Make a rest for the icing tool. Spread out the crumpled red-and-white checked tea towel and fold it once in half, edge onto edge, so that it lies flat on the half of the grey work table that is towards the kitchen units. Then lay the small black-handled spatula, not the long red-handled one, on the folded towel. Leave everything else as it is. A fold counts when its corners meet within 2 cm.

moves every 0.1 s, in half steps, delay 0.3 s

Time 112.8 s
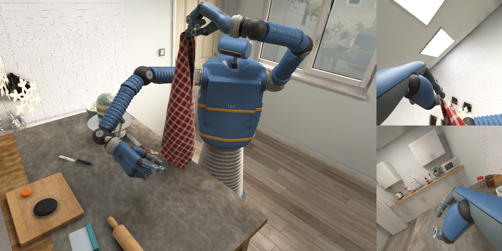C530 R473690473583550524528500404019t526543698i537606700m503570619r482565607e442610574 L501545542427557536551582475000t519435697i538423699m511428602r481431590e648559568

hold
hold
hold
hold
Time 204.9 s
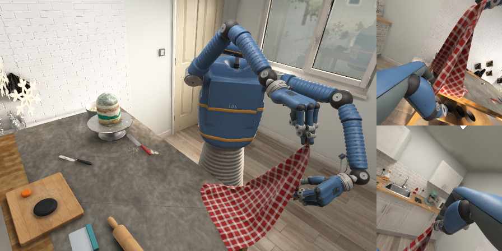C530 R622625447520585451531447421000t526562699i530586701m511572601r481569590e557549602 L643717473425547546552500585035t526466698i527383700m511430620r482435606e713623552

hold
L500498500t500491500i501509500
L502498499t500487500i501513500
L505502494499498498500t500488500i501513500
L505502491t500498499i500503499m499500500
L509504485498498497500t500491498i501509498m500500496r500500497
L509506485499498496500t500501500i500502500m499500500r500501500
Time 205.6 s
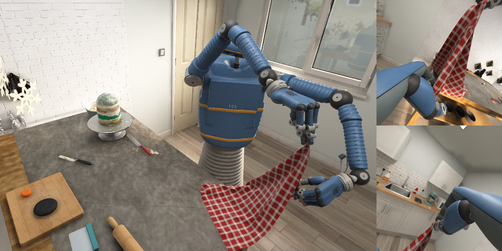C530 R622625447520585451531447421000t526562699i530586701m511572601r481569590e557549602 L644718472425547546553500585024t526460698i528390700m511430620r482435606e713624552

L510508487t501492499i501509499m500501497r500500498
L510508487500496497500t501487497i502515496m500500495r500500496
L510508487499496498500t500501500i499500500m500500501r500500501
L511506484t500496499i500503499m501500500r500500499
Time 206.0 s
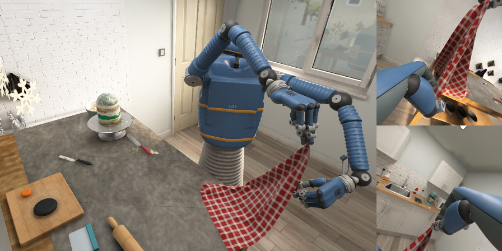C530 R622625447519585451531447421000t526562699i530586701m511572601r481569590e557549602 L645719470425548546552500585012t527452697i529399699m511430618r482435605e712625551

L511506484498498497500t499508503i498489503m500500504r500500504
L510506487498498497500m500500503
L508504491
L505500494
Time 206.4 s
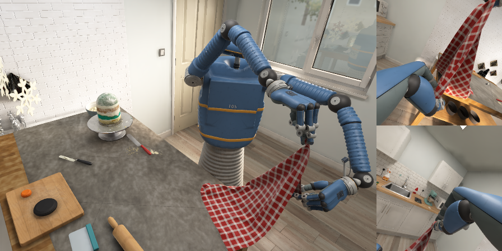C530 R622625447519585451531447421000t526562699i530586701m511572601r481569590e557549602 L647721467425549544551500586004t527447696i529405698m511430617r482436604e711628550

hold
hold
hold
L498496504
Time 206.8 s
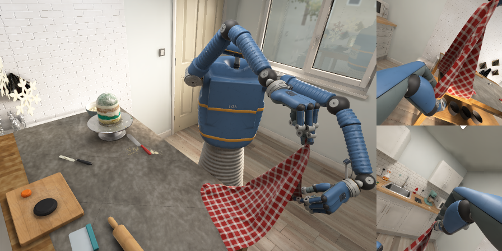C530 R622625447519585451531447421000t526562699i530586701m511572601r481569590e557549602 L649722465425550544550500587012t526452698i528399700m511430620r482435606e710631549

hold
hold
L498494501t500494499i500503500
L500492497i500504500
